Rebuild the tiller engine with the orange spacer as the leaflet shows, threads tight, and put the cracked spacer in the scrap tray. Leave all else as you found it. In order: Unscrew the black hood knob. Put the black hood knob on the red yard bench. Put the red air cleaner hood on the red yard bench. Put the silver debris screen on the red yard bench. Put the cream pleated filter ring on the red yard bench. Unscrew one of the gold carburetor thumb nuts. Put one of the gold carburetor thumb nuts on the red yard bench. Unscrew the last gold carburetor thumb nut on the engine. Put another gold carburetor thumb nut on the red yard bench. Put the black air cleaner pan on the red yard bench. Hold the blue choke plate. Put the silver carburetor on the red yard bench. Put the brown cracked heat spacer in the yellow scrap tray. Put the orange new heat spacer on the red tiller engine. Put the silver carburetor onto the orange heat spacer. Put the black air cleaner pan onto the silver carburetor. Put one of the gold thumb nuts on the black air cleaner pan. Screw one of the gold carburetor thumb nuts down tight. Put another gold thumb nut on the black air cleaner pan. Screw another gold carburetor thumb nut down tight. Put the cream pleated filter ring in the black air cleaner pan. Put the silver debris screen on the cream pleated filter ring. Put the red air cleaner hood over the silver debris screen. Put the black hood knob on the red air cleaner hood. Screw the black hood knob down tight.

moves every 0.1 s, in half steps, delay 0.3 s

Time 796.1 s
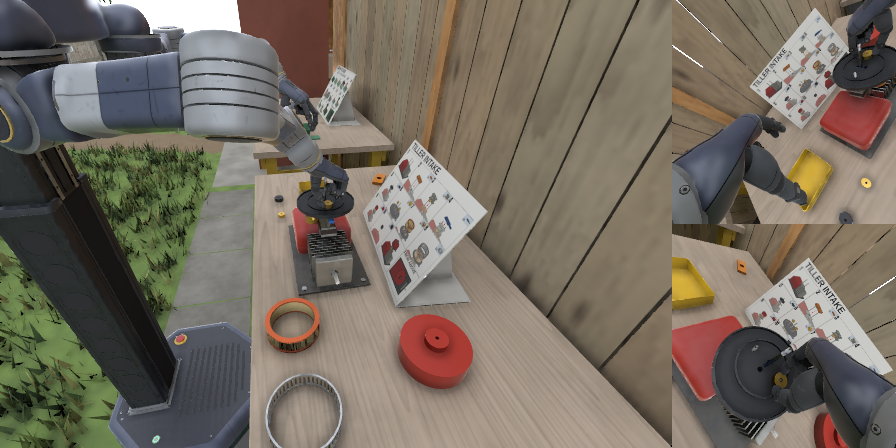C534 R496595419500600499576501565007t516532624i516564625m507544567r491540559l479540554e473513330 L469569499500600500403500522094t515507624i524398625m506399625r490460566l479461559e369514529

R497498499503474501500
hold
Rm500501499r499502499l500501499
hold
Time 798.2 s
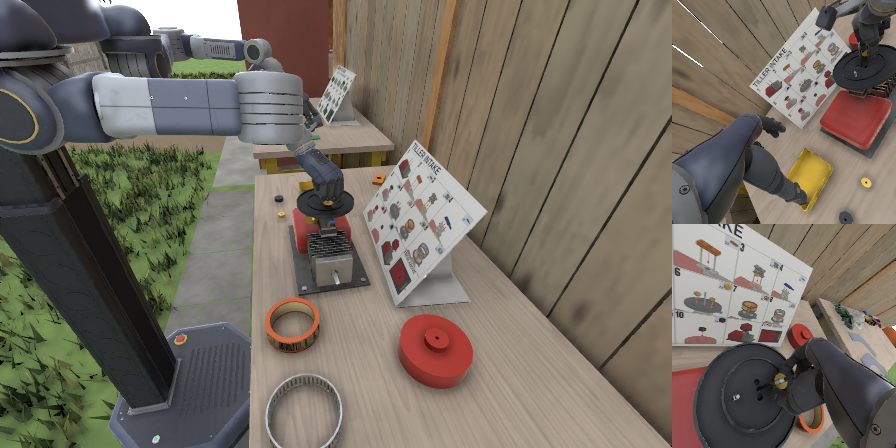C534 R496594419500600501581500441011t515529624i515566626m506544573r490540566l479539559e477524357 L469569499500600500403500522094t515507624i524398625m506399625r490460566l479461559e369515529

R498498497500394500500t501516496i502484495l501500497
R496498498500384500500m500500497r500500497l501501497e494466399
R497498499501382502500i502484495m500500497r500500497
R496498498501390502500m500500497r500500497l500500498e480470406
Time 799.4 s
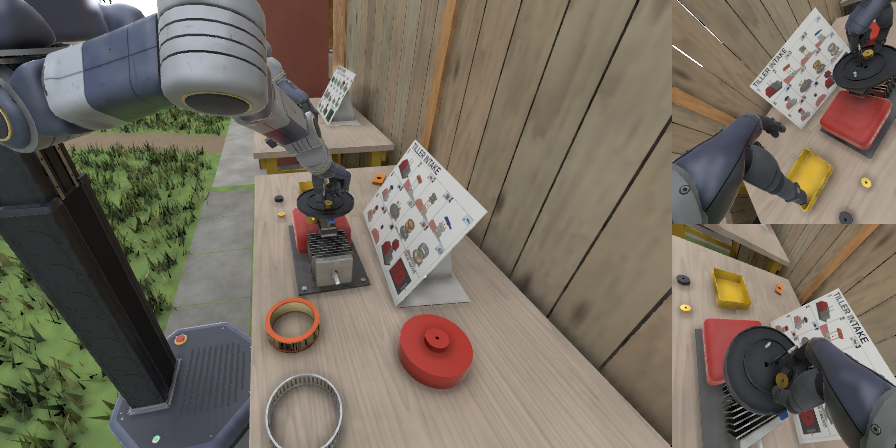C534 R495595419500600500550501586010t516530624i515567625m506544569r491540561l479540555e471505329 L469569499500600500403500522094t515507624i524398625m506399625r490460566l479461559e369514529

R499500498500562500500r500500501e511560498
R500500500501582497500t500498500m500500501l500500501
R502498499501598497500t500499500r500500501e520548554
R500498500499608498500i500499500e522532586
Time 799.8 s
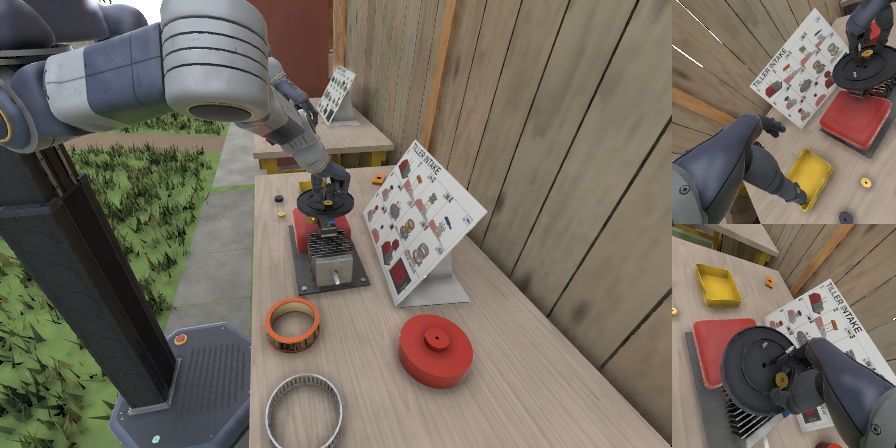C534 R495595419499600499567501574014t516527624i515568625m506544569r491540561l479540555e472507329 L469569499500600500403500522094t515507624i524398625m506399625r490460566l479461559e369514529

R498498501499616498500t499499500i500499500m500500502r500500502l500500502e518530605
R497500499498618501500i500501500e510526615
R496500498498612501500t499505500i500495500m500500504r499500503l500499503e501522604
R496498498497594499500
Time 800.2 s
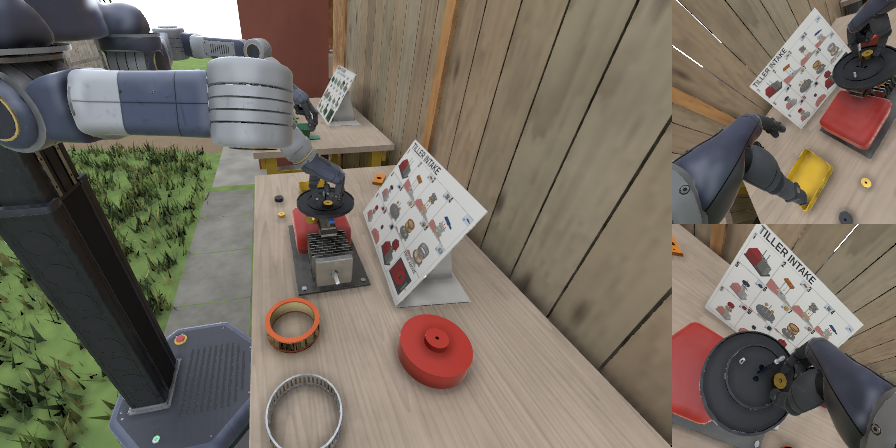C534 R496594419500600501600500507015t516526624i515568625m506544570r491540563l479540556e476519339 L469569499500600500403500522094t515507624i524398625m506399625r490460566l479461559e369514529

R495500496497556499500i500495500
R495500496498494501500t501504499i501496499e500496500
R498500497500438500500t501510497i501489497m500500497r500501498l501501498e505476459
R498500497500404500500t501514496i502485495r500500497e504466428
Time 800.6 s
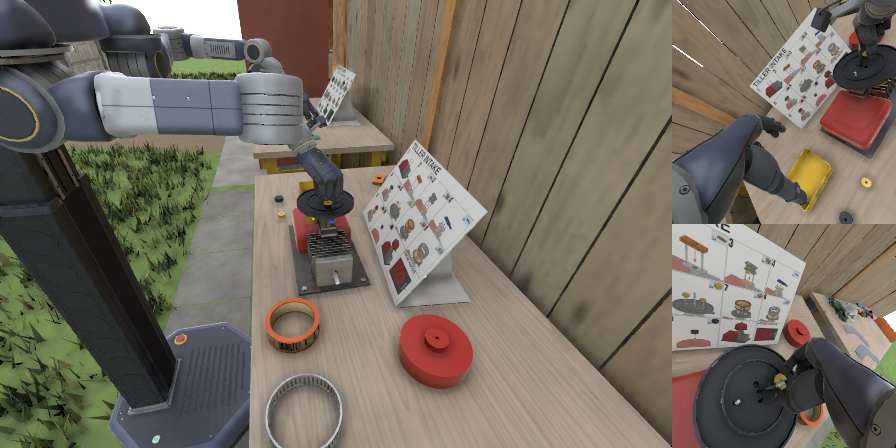C534 R496594419500600500578500437010t515529625i515565626m506544574r490540566l478539559e476524359 L469569499500600500403500522094t515507624i524398625m506399625r490460566l479461559e369514529

R498498497501388502500t500515495i502485495m500500497l501501497
R499498498501382502500m500500497r500500497e490468395
R496500498500386500500i503485495m500500497r500500497l500500498e483468399
R496498498500396500500m500500497r500500497l500500498e480470420
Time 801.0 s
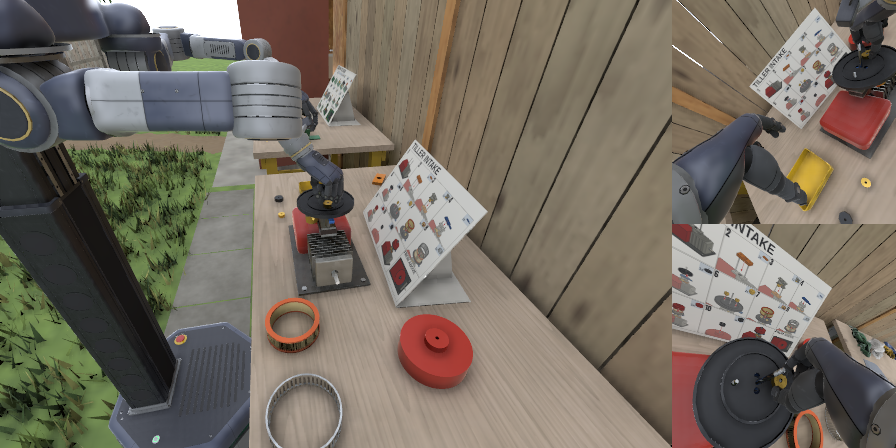C534 R496594419500600500598500482008t516531624i515564625m506544572r490540564l479540558e477520352 L469569499500600500403500522094t515507624i524398625m506399625r490460566l479461559e369514529

R494500499501406502500e481462445
R496500498503422501500i502483494m500500497r500501497l500501498e484450472
R496498498503440501500
R496498498501450502500i502484495m500500497r500501498l500501498
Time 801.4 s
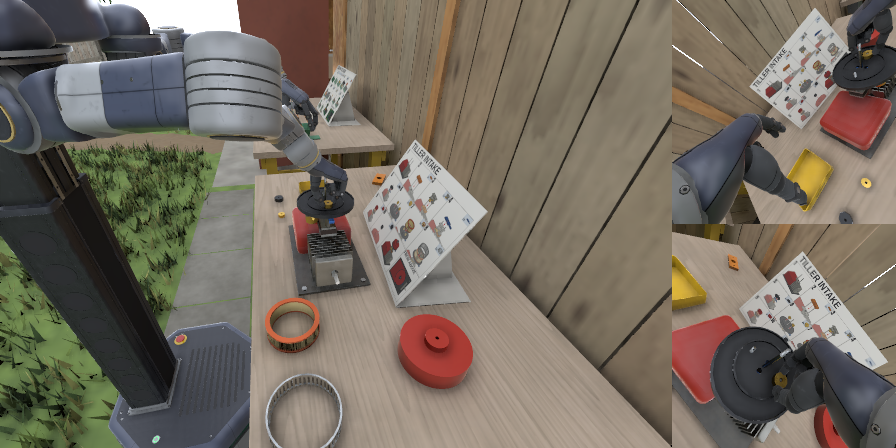C534 R496595419500600499580501560007t515532624i516564625m506544568r490540560l479540555e474513332 L469569499500600500403500522094t515507624i524398625m506399625r490460566l479461559e369514529

R497498499501466502500
R497498499503486501500i503483494m500501498r500501498l500501498
hold
hold
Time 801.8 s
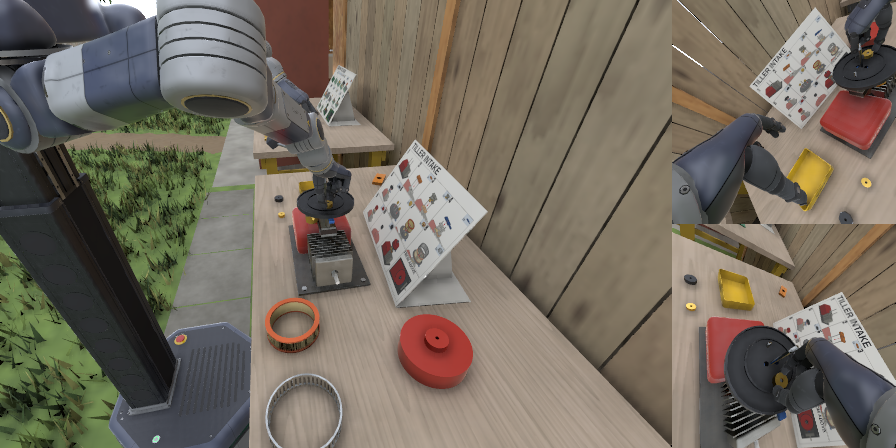C534 R496595419500600499547501588007t515532623i515565625m507544565r490541558l478541552e471505328 L469569499500600500403500522094t515507624i524398625m506399625r490460566l479461559e369514529

Rt502513496i503484495m500500499r500501500
R497498499500502500500t501506498i501492498
R496498498500508500500t500501500i500501500m500500501r500499500
R496498498498524501500t500499500i500502500m500500501r500499500e503500508
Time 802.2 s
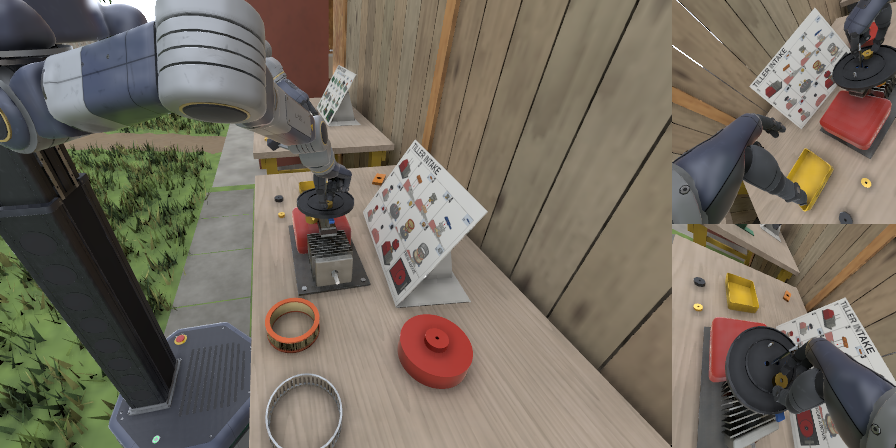C534 R496595419500600500544500590008t515532624i515564625m507545563r490542556l478542551e471507327 L469569499500600500403500522094t515507624i524398625m506399625r490460566l479461559e369514529

R496500498498540501500t500497500i500502500e506526501
R497500499500556500500i500502500e509550499
R499500498502576499500
R502498499502590499500
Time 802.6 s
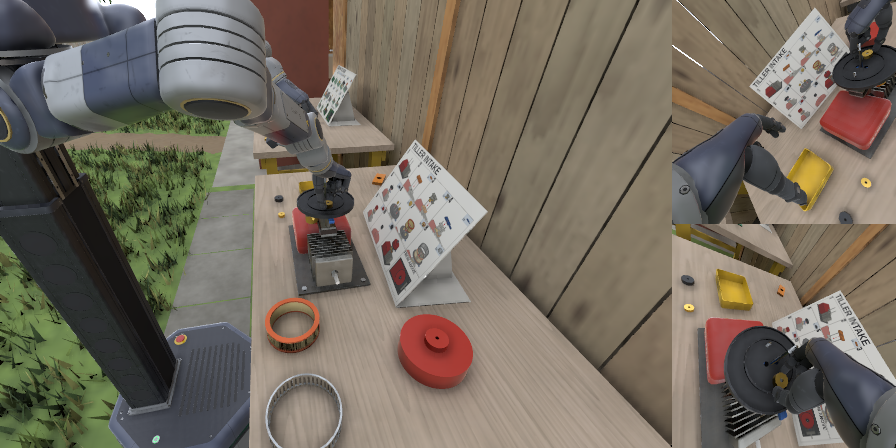C534 R495595419499600499555501584010t514530624i515567625m507545564r490541556l478542551e471506328 L469569499500600500403500522094t515507624i524398625m506399625r490460566l479461559e369514529

R502498499499602498500e522532574
R500498500497612499500t500498500i500499500m500499503r500499502l501498502e520526606
R498498501499618498500t501497501m500499506r500499506l500499503
R497500499499618498500t501501501i500498500m500499510r500499509l501498508e505524611
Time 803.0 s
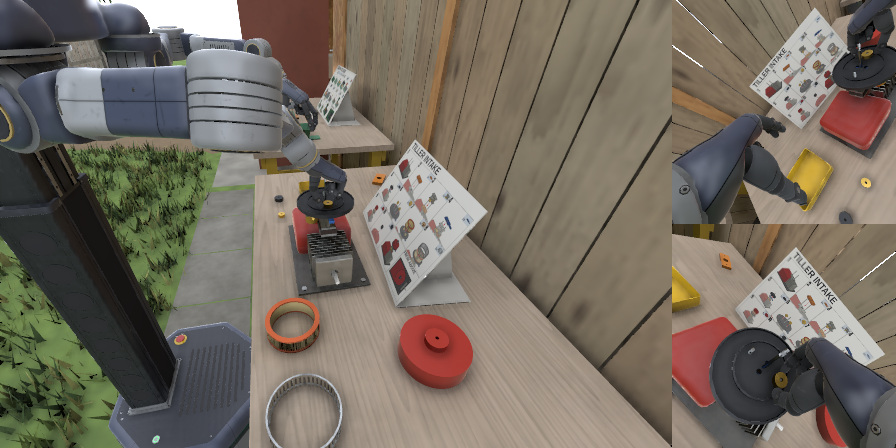C534 R496594419499600501592501539014t514528624i515569625m507545564r490541556l478542551e474517331 L469569499500600500403500522094t515507624i524398625m506399625r490460566l479461559e369514529

R496500498498602501500t501504500i500495500e498510596
R496498498498580501500t500505500
R496500498498526501500t500502500i500499500
R496500498498464501500t501507498i501494498m500500499r500501499
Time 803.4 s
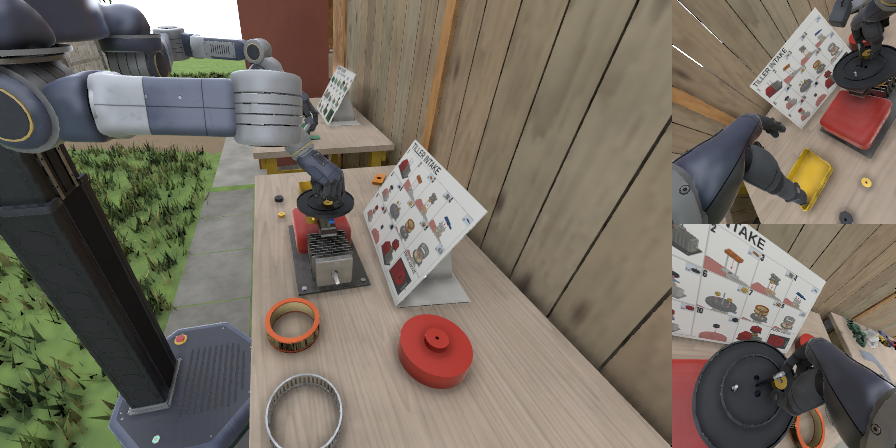C534 R496594419500600501589500455013t515527624i515568625m507543572r490540564l479540557e477523353 L469569499500600500403500522094t515507624i524398625m506399625r490460566l479461559e369514529

R500500496500418500500t502512496i502487496m500500497r500500497l500500497e505470437
R500498496500394500500t501515495i502483495
R498498497500384500500i502485495m500500497r500500497e494464399
R497498499501382502500t499515495m500500497r500500497l501501498
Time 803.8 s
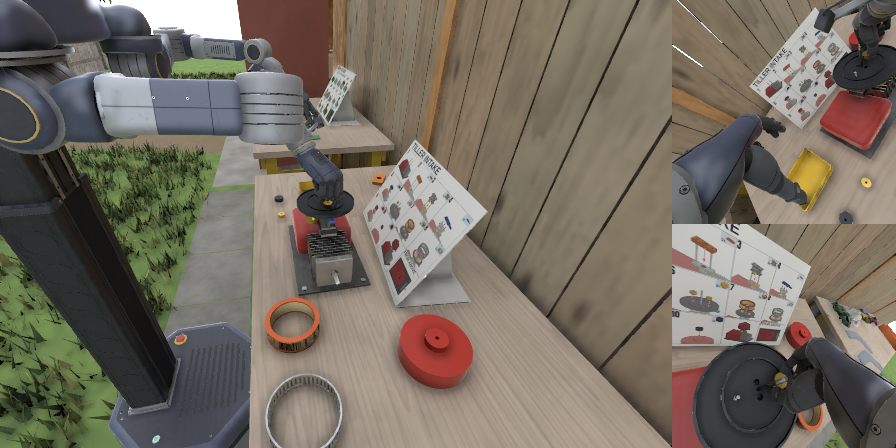C534 R496595419500600500588500453008t516531624i515565625m507543574r490540565l479539559e476524358 L469569499500600500403500522094t515507624i524398625m506399625r490460566l479461559e369514529

R496498498501392502500m500500497r500500497l501501498e481474408
R496498498503402501500i503485495m500500497r500500497l500501498e479466430
R496498498503412501500t500509497i502490497m500500499r500500499l500500499e481448460
R496498498503430501500t500502500i500497500m500500501r500500501l500500501e487446491
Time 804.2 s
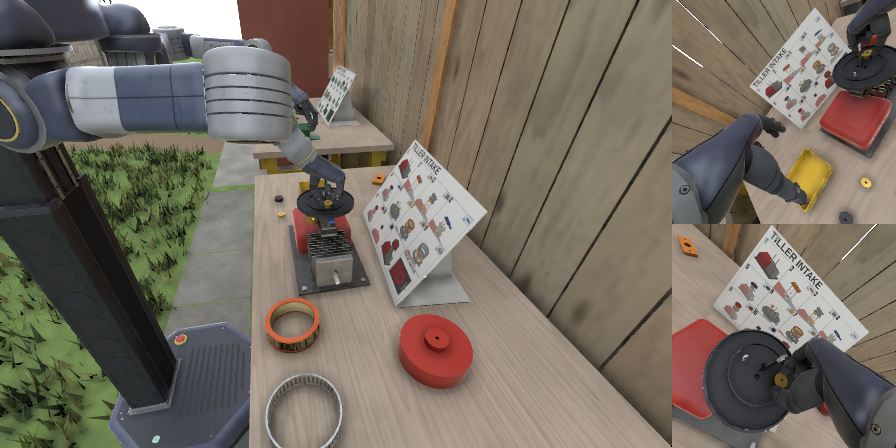C534 R496595419499600499593501536007t516531624i515564625m507544570r490540561l479540555e475517338 L469569499500600500403500522094t515507624i524398625m506399625r490460566l479461559e369514529

R497498499503448501500t501498500i499500500m500500502e492456503
R497498499503460501500t501497500i500501500
R499498498500494500500t500496500i500501499e500500500
R499498498500528500500e504514502
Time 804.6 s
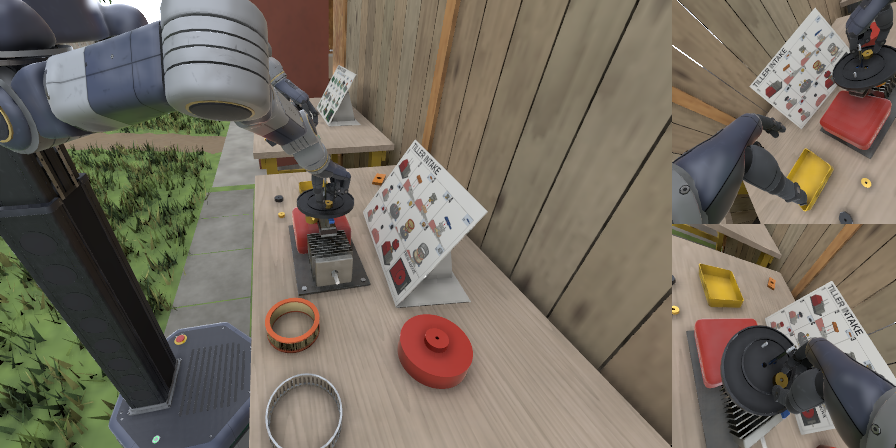C534 R495595419500600499557501582008t516531624i515566625m507544569r491540560l479540555e472506329 L469569499500600500403500522094t515507624i524398625m506399625r490460566l479461559e369514529

R497498499500544500500e506530498
R499500498500562500500e511560502
R501500497499582498500
R502498499501596497500
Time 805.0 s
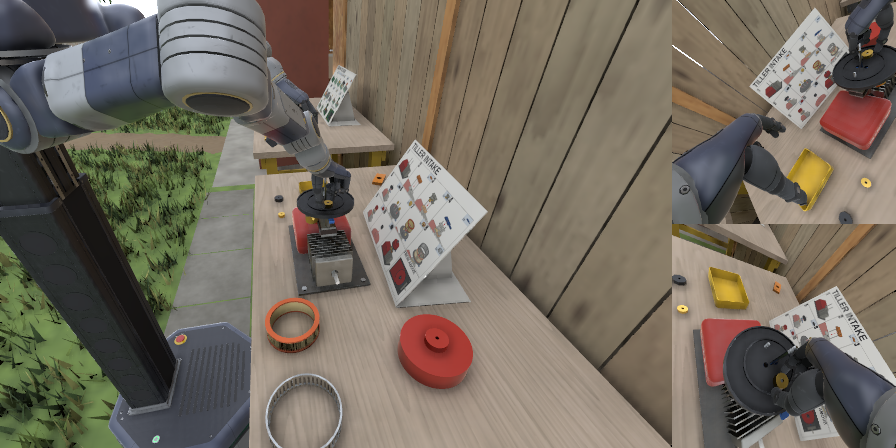C534 R495595419499600499559501581013t516528624i515568625m507544570r491540561l479540555e471505329 L469569499500600500403500522094t515507624i524398625m506399625r490460566l479461559e369514529

R500498500501608497500e521536589
R497498499500616500500t500499500m500500501r500500501l500499501e516530611
R497500499498618501500t499498501i500501501m500500502r500500502l500500502e509528611
R496500498497610499500t499503501i500497501m499500504r499500505l500499504e501524604
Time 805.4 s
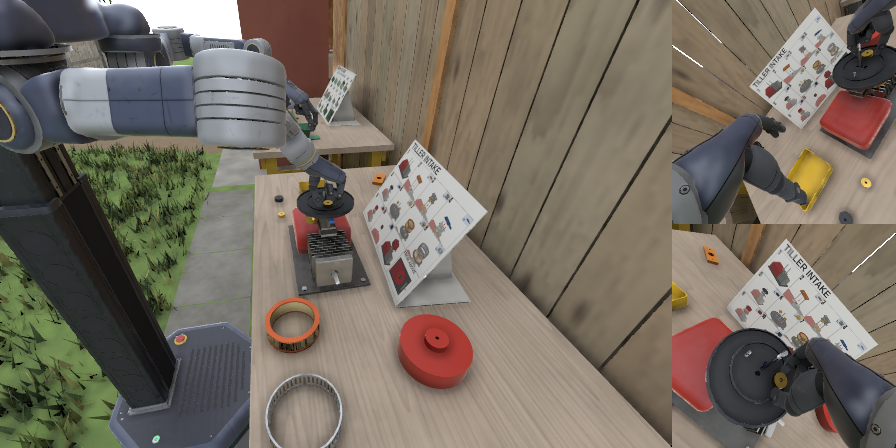C534 R496594419500600501596500529013t516527624i515568625m507544570r491540561l479540555e474517334 L469569499500600500403500522094t515507624i524398625m506399625r490460566l479461559e369514529

R494498499497594499500m499500504e495516589
R494500499498556501500t500502500
R498500497498494501500t500505499i501494499m500500501r500501500
R498498497500440500500t501511497i502488497m500500497r500501498l500500498
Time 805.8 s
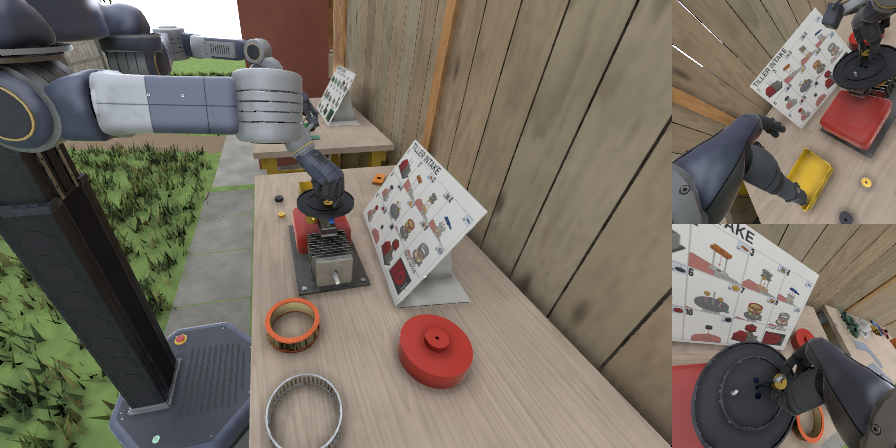C534 R496594419500600501585500447012t515528625i515567626m506543573r490540565l479539558e477523355 L469569499500600500403500522094t515507624i524398625m506399625r490460566l479461559e369514529

R498498497500404500500t502517495i503483494r500500497l501500497e504468421
R498498497500388500500t501516495m500500497r500500497e498462408
R499500498500382500500i502484495m500500497r500500497l501501497e491466397
R497498499501386502500t500516495i502484495m500500497r500500497
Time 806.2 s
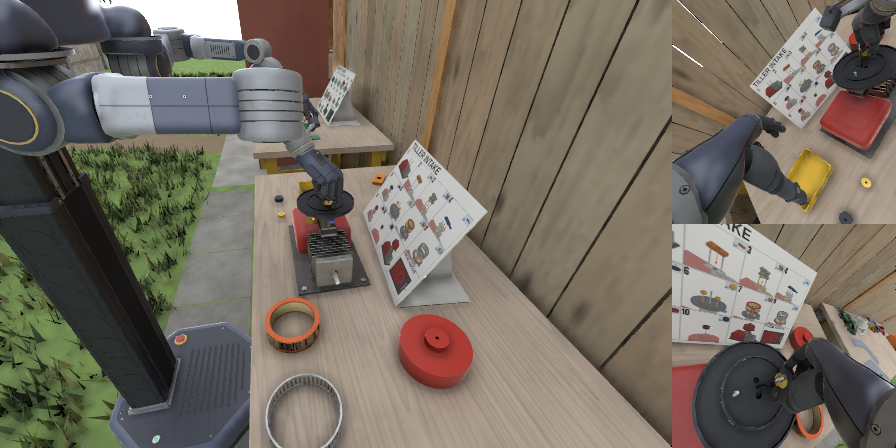C534 R496595419500600500592500461008t516531624i515564626m506543572r490541564l478539558e477523357 L469569499500600500403500522094t515507624i524398625m506399625r490460566l479461559e369515528

R496498498501396502500m500500497r500500497l500500498e479474416
R496500498503404501500m500500497r500501497l500500498e480458446
R496500498503422501500e485450476
R496498498503440501500t500513496i502484495m500500497r500501498l500501498
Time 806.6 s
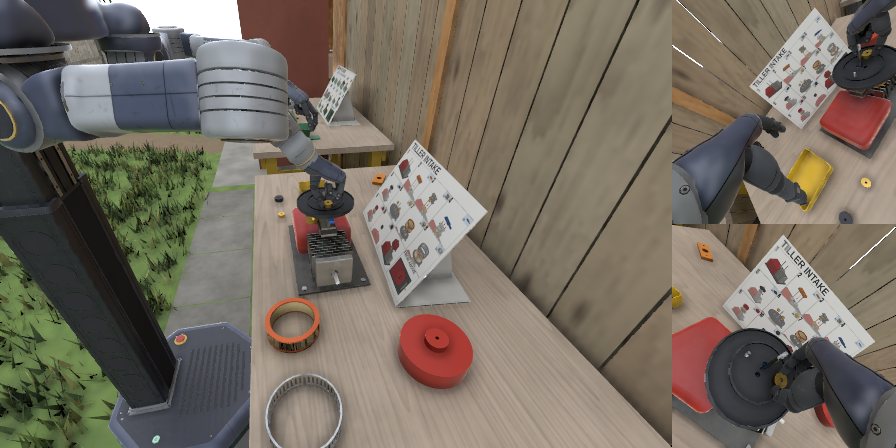C534 R496595419499600499590501544007t516532624i515564625m506544569r490540561l479540555e475515336 L469569499500600500403500522094t515507624i524398625m506399625r490460566l479461559e369514529

R497498499501450502500i502485495m500500497r500501498
R497498499503466501500t501512497l500501498
R497498499503486501500i502486496m500501498r500501499l500501499
Rr500501499
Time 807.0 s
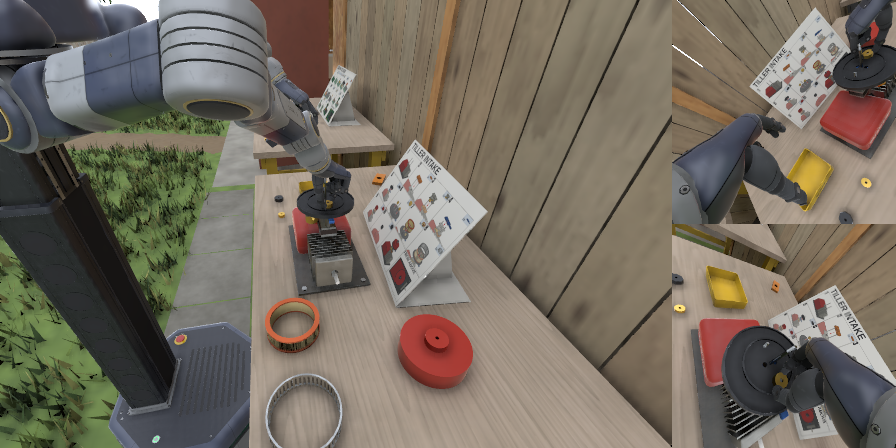C534 R496595419500600499553501585007t515532624i515565625m506544565r490541558l478541552e471506328 L469569499500600500403500522094t515507624i524398625m506399625r490460566l479461559e369514529

R497498499500500500500t501512496
Rt501510497i502488497
R497498499500502500500t501505499i501494499e500494504
R497498499500504500500t500500501i500501500e501490509
R496500498500518500500t500499500i500502500e502498506
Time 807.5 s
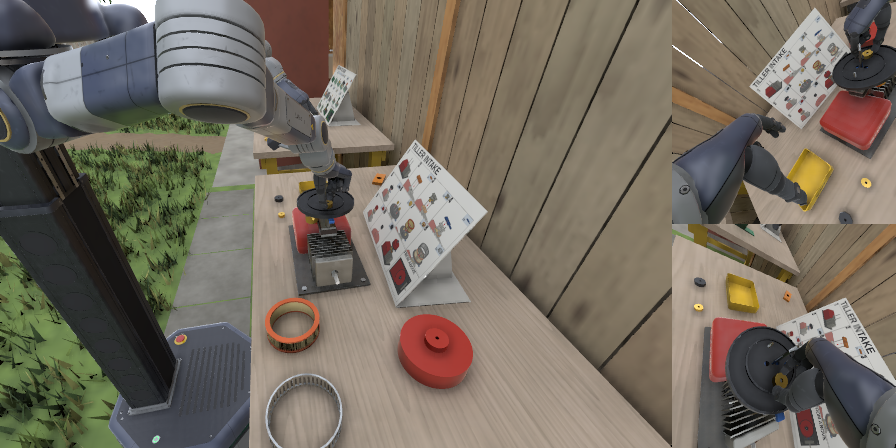C534 R496594419500600500544500590008t515532624i515565625m506545563r490542556l478542551e471507327 L469569499500600500403500522094t515507624i524398625m506399625r490460566l479461559e369514529

R496500498500536500500t500498500i500503500e503520498
R496500498500548500500t500496500i500503500e507540496
R499500498500566500500t500496500i500503500e512554507
R502500499500584500500t500497500m500500501r500500501
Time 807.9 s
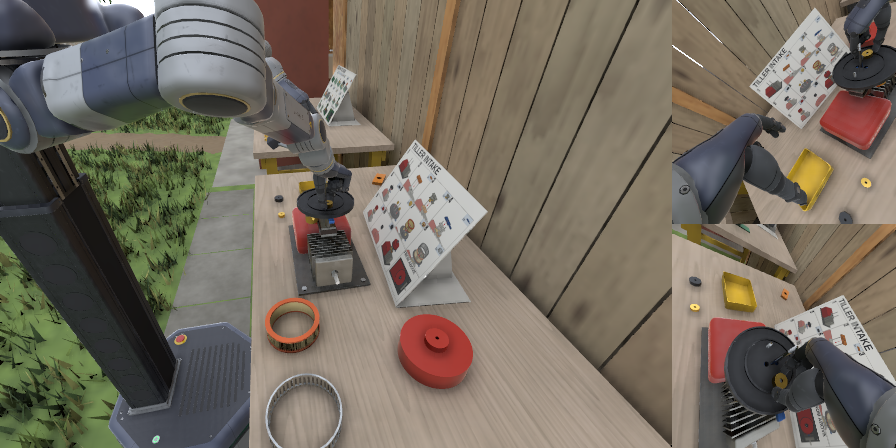C534 R496594419500600500549500587010t515530625i515566626m506545563r490543556l478542551e471505328 L469569499500600500403500522094t515507624i524398625m506399625r490460566l479461559e369514529

R500498500499598498500t500498500i500500499r500499501l500500501e521538562
R497498499499608498500i500499500m500499505r500499504l501498503e521528591
R498498501499616498500m500498507r500499504l500499503e517530608
R499500498497618499500m500499507l501498505e509526613
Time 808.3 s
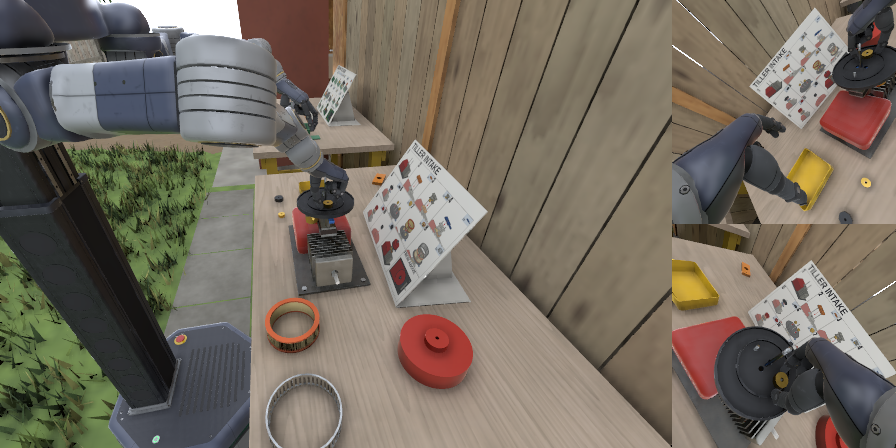C534 R496595419499600500584501554016t515526625i515570626m506545563r490542556l478542551e473516330 L469569499500600500403500522094t515507624i524398625m506399625r490460566l479461559e369514529

R496500498498610501500t500506500i500494500m500500507r500499506l501499506e500518607
R496500498498592501500
R496498498498552501500t501504499i501496499l500500502
R498500497498488501500t501508498i501492498m500501499r499500500l500500499e501492497
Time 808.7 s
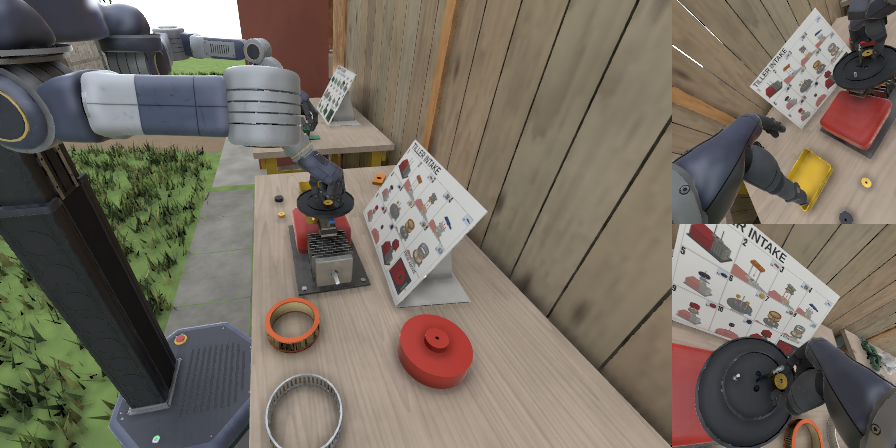C534 R496594419500600501596500472016t514525625i515570626m506543570r490541561l478540555e477522351 L469569499500600500403500522094t515507624i524398625m506399625r490460566l479461559e369514529

R498500497500434500500t502512496i502487496m500500497r500500497l500500497
R498498497500402500500t502516495i502483495m500500497l501500497e503466424
R498498497500386500500t501516495m500500497r500500497
R498498497500382500500m500500497r500500497l501501498e490468395
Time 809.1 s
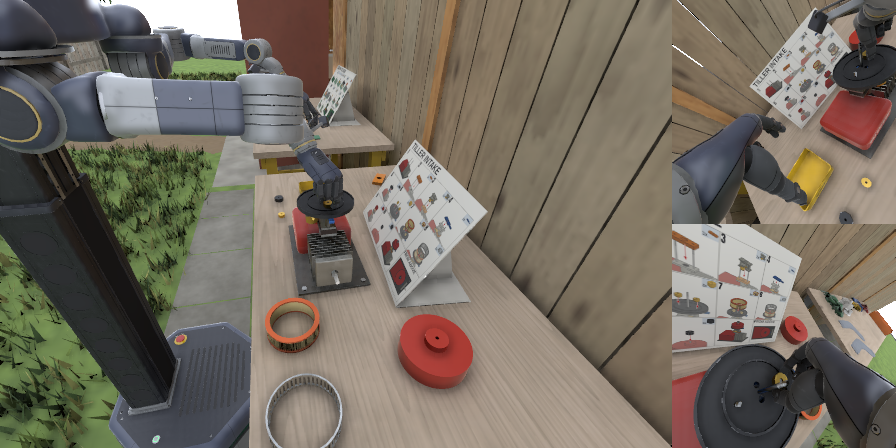C534 R496595419500600500581500441009t515530624i515565625m507543574r490540565l479539559e476524360 L469569499500600500403500522094t515507624i524398625m506399625r490460566l479461559e369514529

R496498498501388502500i503484495m500500497l500500498e482468402
R496498498503398501500t499515495m500500497r500500497l500500498e479470423
R496500498503406501500t499513497i502486496l500500498e480460446
R496500498501424502500t500505499i500494499m499500500r500501500l500501500e486452478
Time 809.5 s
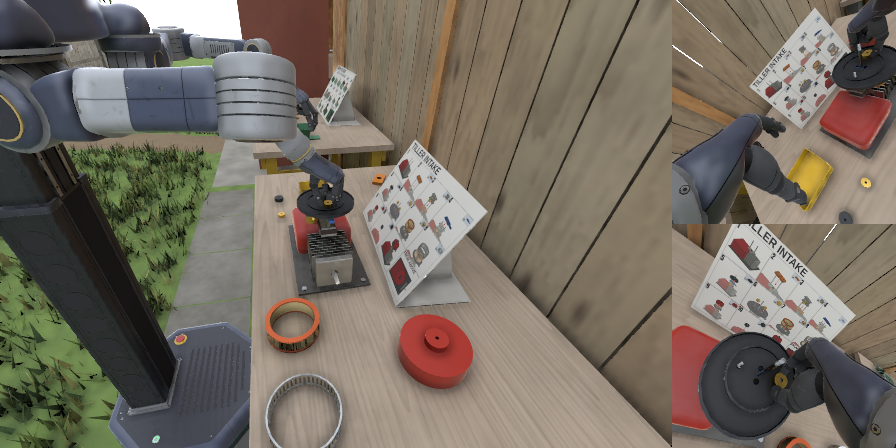C534 R496595419500600499598500518007t516531624i515564625m507544570r490540561l479539556e476517340 L469569499500600500403500522094t515507624i524398625m506399625r490460566l479461559e369514529

R496498498501444502500t501499500i499500500m500500502r500500502l500500501e491452501
R499500498503454501500t501498500i500501500
Rt501496500i501502499
R499498498500512500500t500496500i500503500e501502502
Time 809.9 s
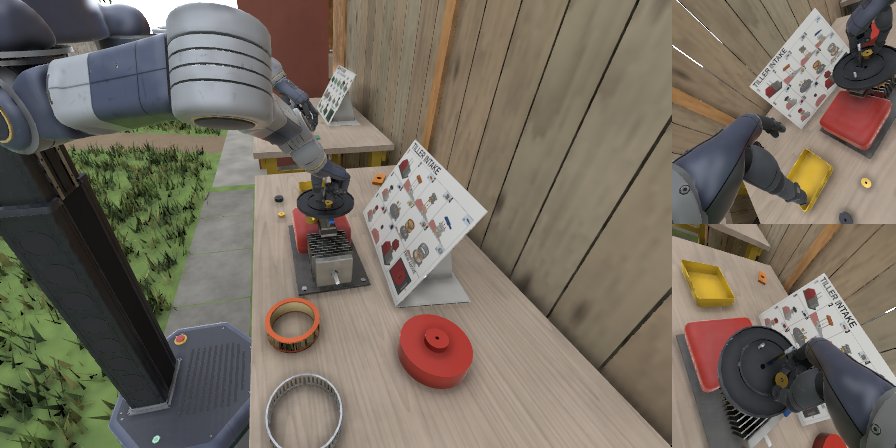C534 R496595419500600499564501577007t515532624i515565626m506544567r490540559l479540554e472508329 L469569499500600500403500522094t515507624i524398625m506399625r490460566l479461559e369514529

R496498498500536500500i500502500e504516502
R497498499500550500500l501500501e508542497
R499500498500570500500t500498500m500500502r500500502l500500502e513566506
R500498500500588500500t499498500l500500503
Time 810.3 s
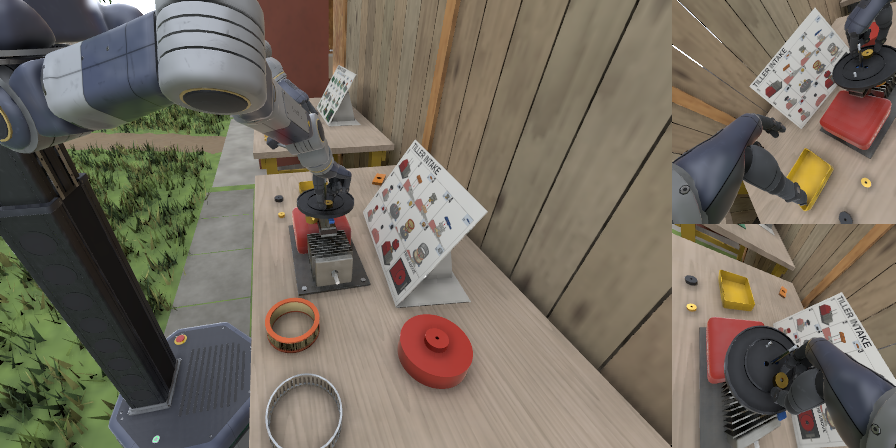C534 R495595419500600499552501586013t516528624i515568625m507544569r491540561l479540555e471505329 L469569499500600500403500522094t515507624i524398625m506399625r490460566l479461559e369514529

R502498499501602497500m500500502r500500502l500500502e521540570
R500498500499612498500m499500502r500500502l500500502e521528599
R498498501499618498500m499500502e515528609
R496500500497618499500t500501500i500497500m500500503r499500503l500500502e507522614
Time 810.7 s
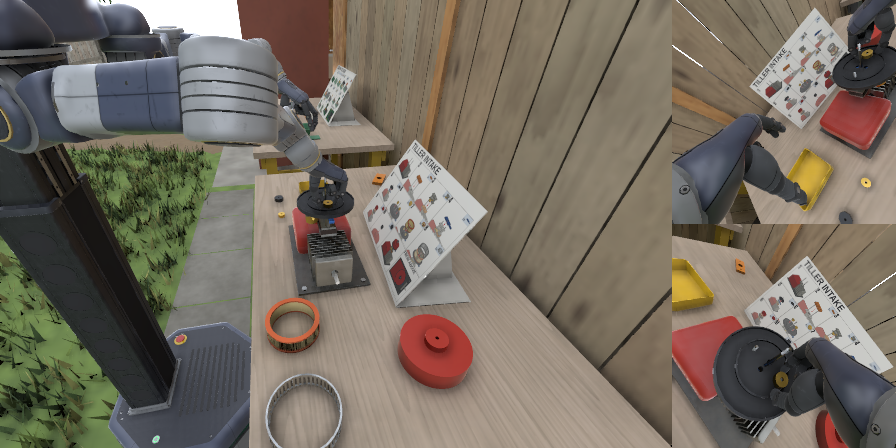C534 R495594419499600500587501549016t516525624i515569626m507543570r491540562l479539557e474516331 L469569499500600500403500522094t515507624i524398625m506399625r490460566l479461559e369514529

R494500499498604501500t500504500i500494500e498516601
R496498498498584501500i500494500
R498498497498532501500t500504500
R496500498498470501500t499500500i500496499
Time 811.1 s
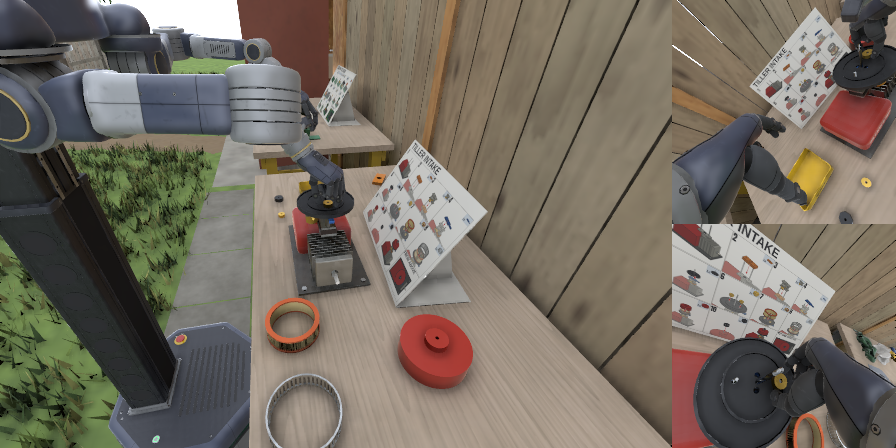C534 R496594419500600501594500465016t515525624i515569626m506543573r490540565l478539559e477521353 L469569499500600500403500522094t515507624i524398625m506399625r490460566l479461559e369514529

R498500497500422500500t500505499i501491498m500500499r500501499l501500499e504474447
R498500497500394500500t501511497i503485496m500500497r500500497l501500497
R496498498500384500500t501515495i503482494e496464401
R496500498500382500500t500514496i502485495m500500497r500500497l501500497
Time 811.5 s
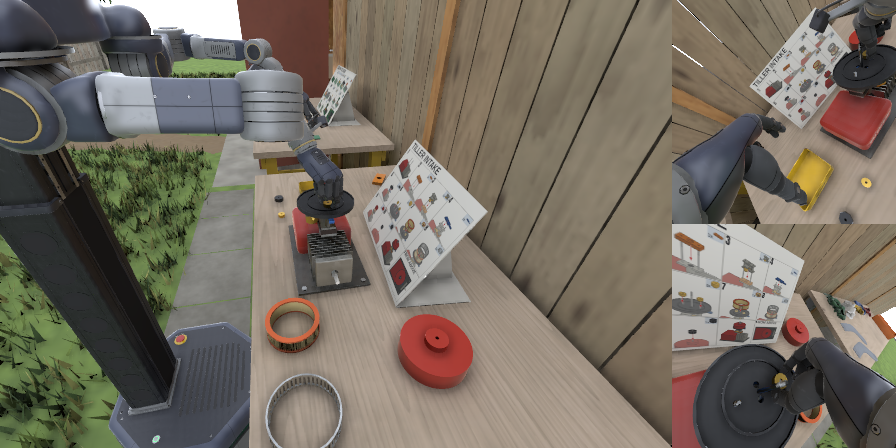C534 R496594419500600500583500444010t515529624i515565626m507543574r490540566l478539560e476523359 L469569499500600500403500522094t515507624i524398625m506399625r490460566l479461559e369514529

R494500499503390501500i502484495m500500497r500500497e481474403
R494498499503402501500t500512497m500500497r500500497l500500498
R493500497501410502500i502485495m500500497r500500497l500500498e482456461
R495500496501428502500t501509498i503486496m500500497r500501497l500500498e487448487
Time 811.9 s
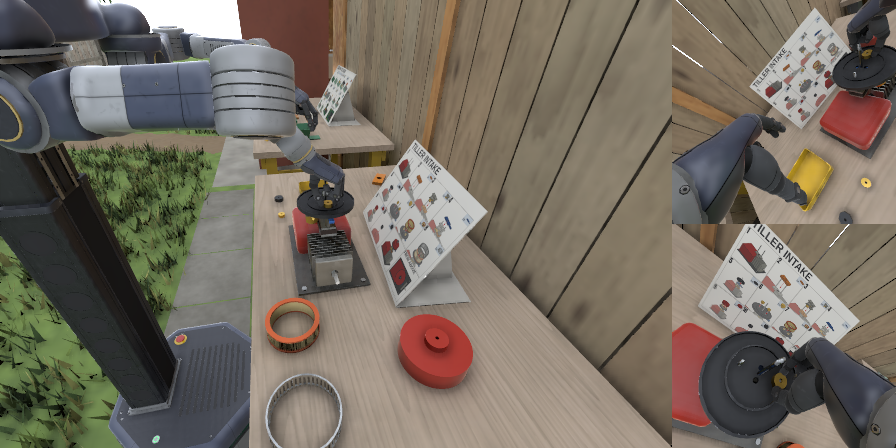C534 R496595419500600499597500524008t516530624i515563626m507543571r490540563l479540557e475516339 L469569499500600500403500522094t515507624i524398625m506399625r490460566l479461559e369514529

R496498498501446502500t501507498i502487496m500500497r500501497l500501498
R496498498503456501500t501504499i502489497m500500497l500501498
R496498498503474501500t501504499i501490497r500501498e500506496
Rt501504499i501491498m500501499r500502499l500501499
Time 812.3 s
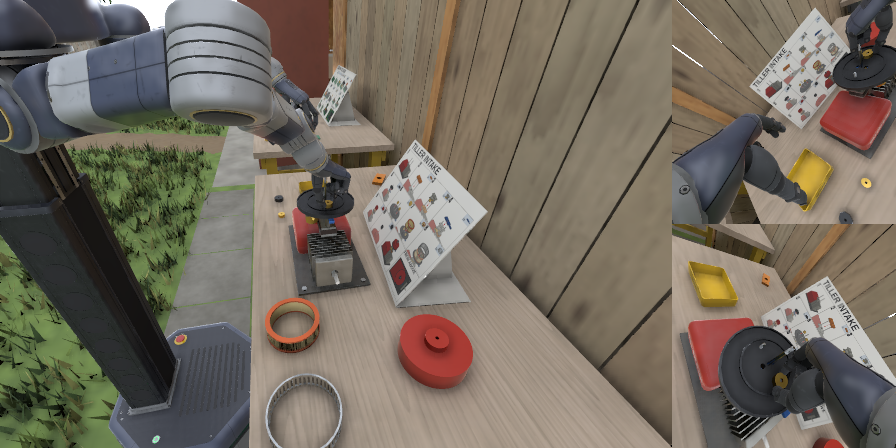C534 R496595419500600499561501579008t515531624i515564626m507544567r490540559l479540554e472507329 L469569499500600500403500522094t515507624i524398625m506399625r490460566l479461559e369514529

hold
Rt500505499i501490498
Rt500504499i501492498
R496500498500502500500t500501500i500497499
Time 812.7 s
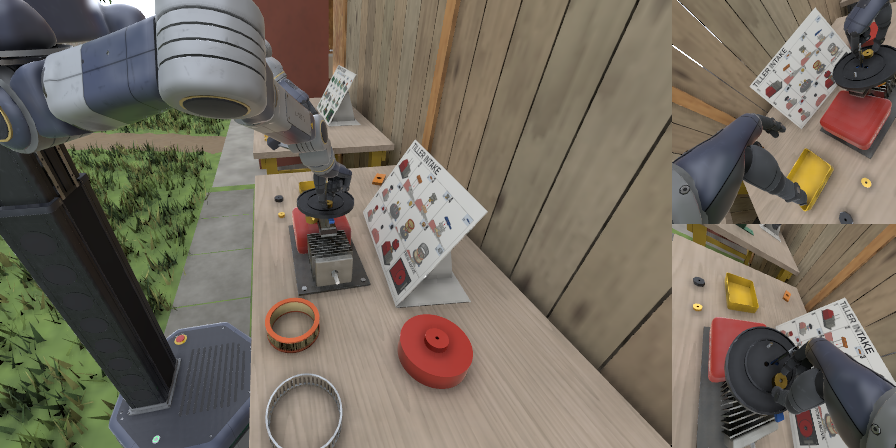C534 R496594419500600500544500590009t515530624i515564626m507544564r490541557l478541552e471505328 L469569499500600500403500522094t515507624i524398625m506399625r490460566l479461559e369514529

R496500498500508500500t500499500i500501500
R496500498499524503500t500498500i500502500e502502503
R496502498499540503500t500496500i500503500e505526497
R497502499500552500500t500495500i500503500e509552499
R499500498499572498500t500497500i500504499m500500502r500500503l501498503
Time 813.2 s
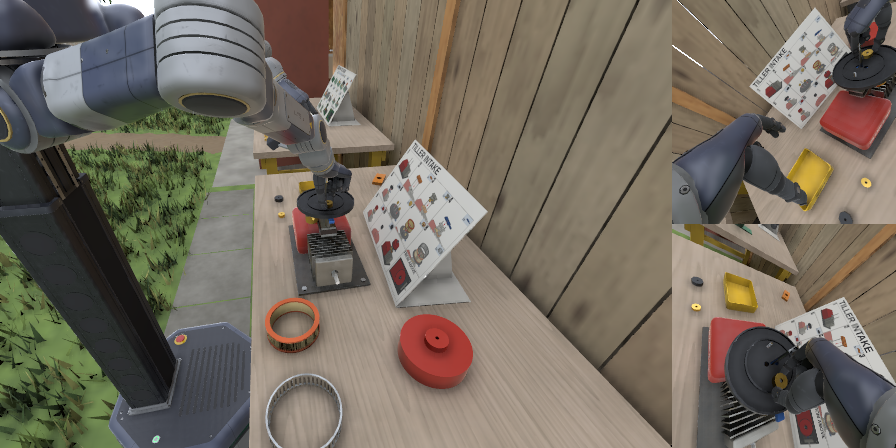C534 R496594419501600500546500589010t515529624i515566626m507545564r490542557l478541552e471505328 L469569499500600500403500522094t515507624i524398625m506399625r490460566l479461559e369514529

R502498499499588498500i500502499m500499507r500500504l500499503
R501496502501602497500i500500499m499499507r500499503l500500504e522536574
R498498501500612500500i500499500m499500506r500497504l500500502e520528601
R498498501500616500500m500500502r500498504l500500502
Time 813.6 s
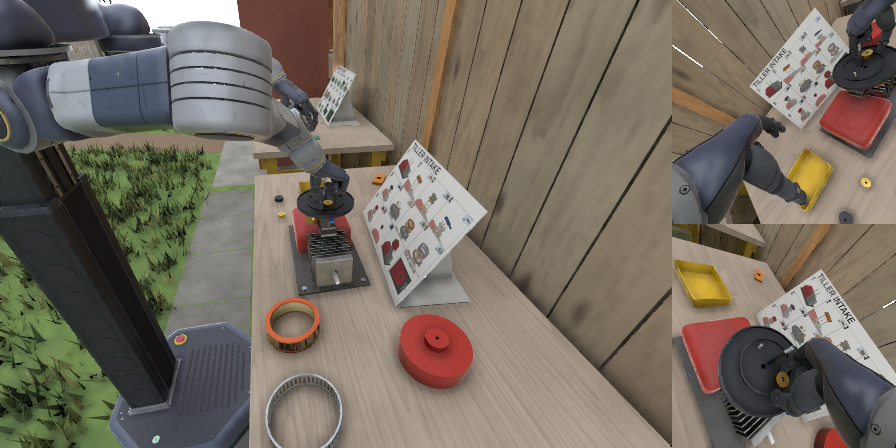C534 R495595419499600499577501564017t515525624i515570626m507545565r490542558l478541553e473513329 L469569499500600500403500522094t515507624i524398625m506399625r490460566l479461559e369514529

R499500498497618499500t500501500i500499500m500500503r500500505l501499504e506524613
R496500498497606499500t500504500i500495500e498516604
R496498498497584499500i500495500
R496498498498532501500t500503500i500495500
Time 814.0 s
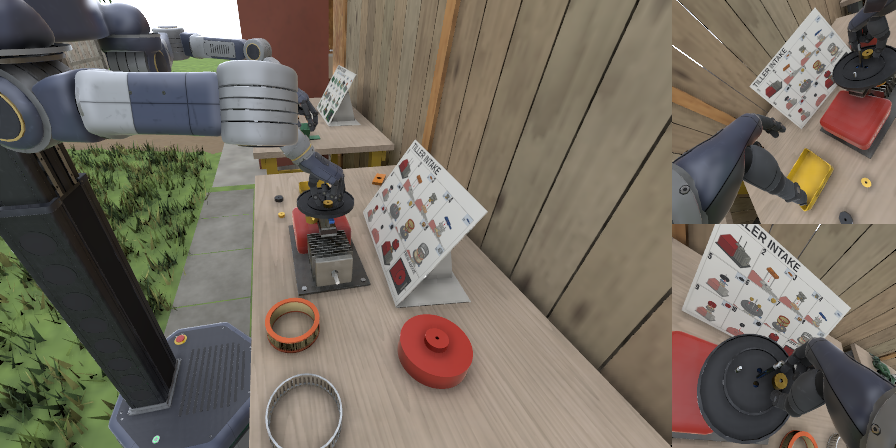C534 R496594419500600501599501487017t515525624i515571625m506544572r490540563l478540556e477521347 L469569499500600500403500522094t515507624i524398625m506399625r490460566l479461559e369514529

R498500497500468500500t500501500i500498500e503484482
R500498496500422500500t501503499i501494498m500500499r500500499l500500499
R498498497501396502500t501510498i502488497m500500497r500500497l500500497e502468418
R499498498501384502500t501516496i503483495
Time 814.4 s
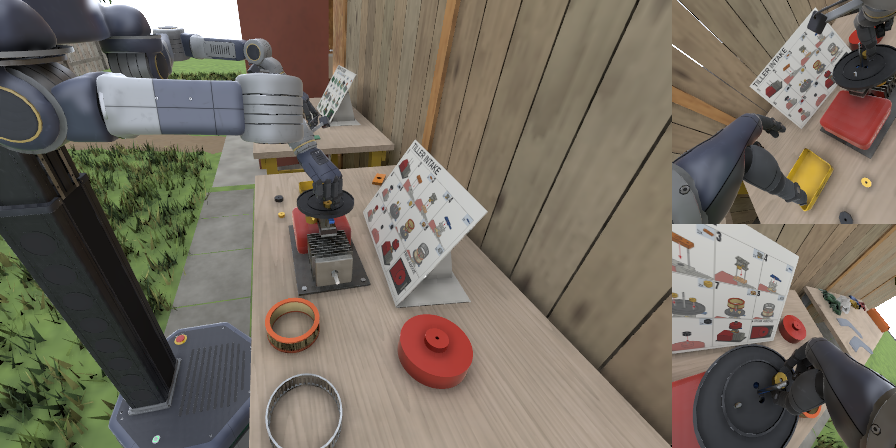C534 R495595419500600500576500436011t515528624i515567626m506543574r490541566l479539560e476524361 L469569499500600500403500522094t515507624i524398625m506399625r490460566l479461559e369514529

R497498499500382500500t500516495m500500497r500500497l501500497e487470392
R496498498502390499500i502484495m500500497r500500497e480470410
R494500499503400501500m500500497r500500497l501501498
R494500499501410502500t500510497i501488496l500500499e482454457
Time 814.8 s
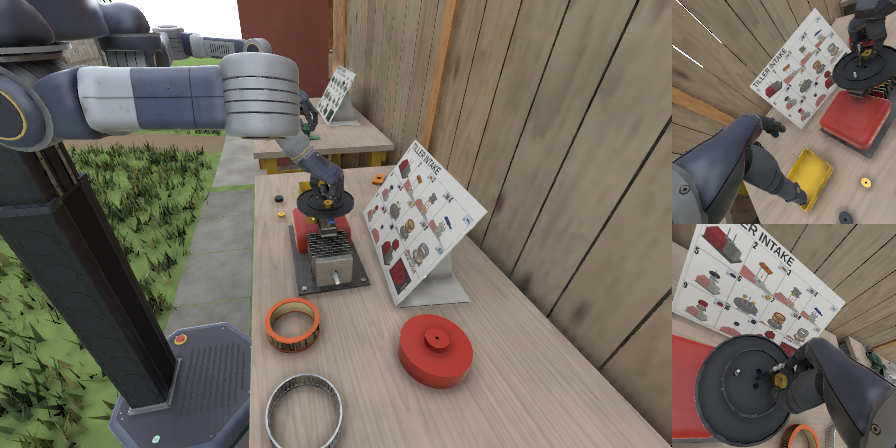C534 R496595419499600500600501502008t516530624i516564625m506543572r490541564l479540557e476518344 L469569499500600500403500522094t515507624i524398625m506399625r490460566l479461559e369514529

R496500498501430502500t500503499i501496499m500500501r500500501l500500501e487442491
R496498498503448501500t501498500i501500500m500500502e492454505
R497498499503458501500t501497500i501501500
R499498498501488502500t501496501i501502500
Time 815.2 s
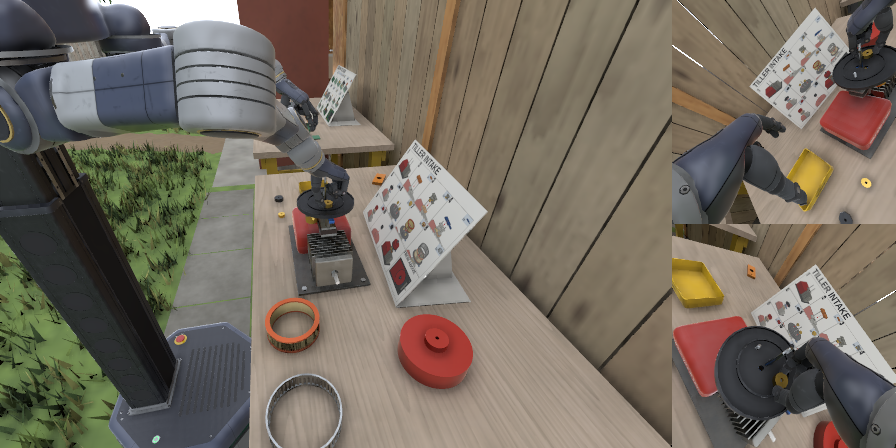C534 R496595419500600499570501571007t515532623i515565625m506544569r490540561l479540555e472510329 L469569499500600500403500522094t515507624i524398625m506399625r490460566l479461559e369514529

R498500497500522500500e503508501
R496500498500540500500t500498500e506528498
R497500499500556500500e511558498
R500498500500576500500
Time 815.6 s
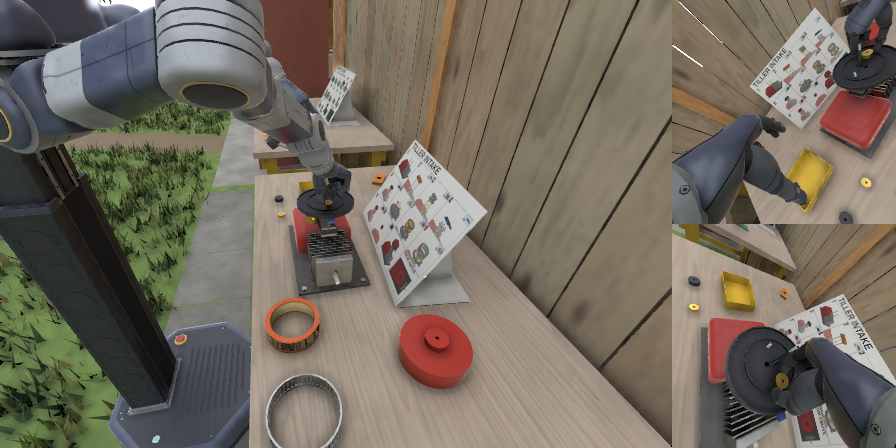C534 R496594419500600500549501587012t516528624i516567626m506544570r490540562l479540556e471503330 L469569499500600500403500522094t515507624i524398625m506399625r490460566l479461559e369514529

R502498499502592499500
R500498500499604498500e521538581
R498498501499614498500e519530604
R498498501499618498500t500499500m500500501r500500501l500499501
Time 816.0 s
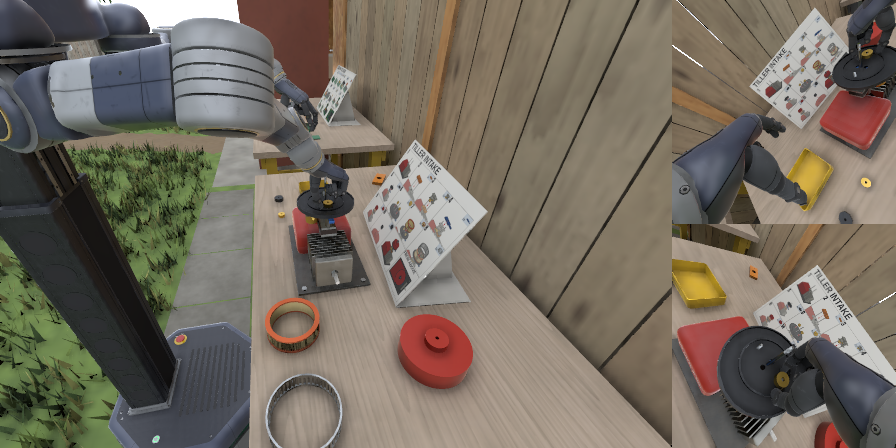C534 R495595419499600500580501560014t515527624i516569626m506544570r490540562l479540556e473513330 L469569499500600500403500522094t515507624i524398625m506399625r490460566l479461559e369514529

R497500499497616499500t500502501i499496500m500500504r500500504l500499503e504524609
R495500496497600502500t500503501i499495500
R496498498498572501500t499504501i499495500l500500502e494514561
R496500498498512501500t500503499i500496499
